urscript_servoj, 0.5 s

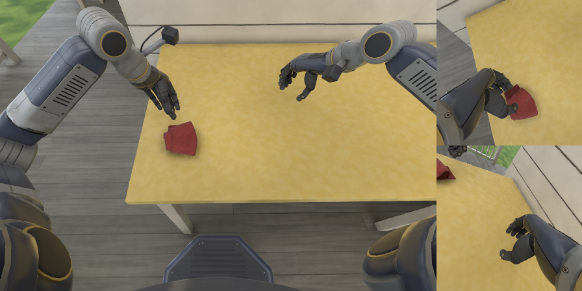R joints 60 85 -82 92 93 -58 -11, 544 -215 903, 5 5 -100, 76 65 7, 43, tips 15 18 125, 21 76 125, 4 76 126, -12 77 121, -28 78 109. L joints 41 73 -66 98 72 -96 62, 474 121 899, -37 -32 -87, -91 -7 41, 39, tips 15 -20 124, 21 -74 125, 4 -74 125, -13 -75 122, -27 -76 109. Torso joints 466. Base. Head 0 58. Camera 102 0 1312, 53 0 -85, 0 -100 0
servoj([1.0536, 1.4835, -1.4260, 1.6057, 1.6217, -1.0109, -0.1986]) # right
rq_move(140) # right
set_thumb([0.015, 0.018, 0.125]) # right
set_index([0.021, 0.076, 0.125]) # right
set_middle([0.004, 0.076, 0.126]) # right
set_ring([-0.012, 0.077, 0.121]) # right
set_little([-0.028, 0.078, 0.109]) # right
servoj([0.7199, 1.2698, -1.1469, 1.7105, 1.2492, -1.6823, 1.0830]) # left
rq_move(152) # left
set_thumb([0.015, -0.020, 0.124]) # left
set_index([0.021, -0.074, 0.125]) # left
set_middle([0.004, -0.074, 0.125]) # left
set_ring([-0.013, -0.075, 0.122]) # left
set_little([-0.027, -0.076, 0.109]) # left
set_torso([0.466])
set_base([0.000, 0.000, 0.0000])
set_head([0.0000, 1.0116])

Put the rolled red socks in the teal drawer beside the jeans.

servoj([1.0529, 1.4852, -1.4245, 1.6050, 1.6230, -1.0122, -0.1980]) # right
rq_move(139) # right
servoj([0.7476, 1.2740, -1.2468, 2.0230, 1.0049, -1.6662, 1.2175]) # left
rq_move(122) # left
set_thumb([0.015, -0.014, 0.124]) # left
set_index([0.021, -0.079, 0.125]) # left
set_middle([0.004, -0.080, 0.125]) # left
set_ring([-0.013, -0.080, 0.122]) # left
set_little([-0.027, -0.081, 0.109]) # left
set_head([-0.0022, 1.0112])
